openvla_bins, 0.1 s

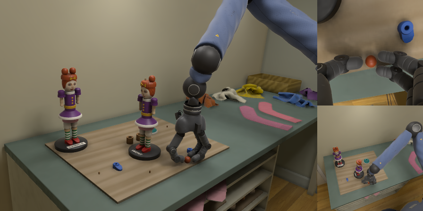R 99 192 988, -6 95 30, 88 -8 46, 24, tips 0 -24 159, 15 23 160, -15 22 160. Camera 488, 6 -95 -30

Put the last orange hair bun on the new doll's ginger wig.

128 129 128 128 128 128 41 128 128 128 128 128 128 128 128 128
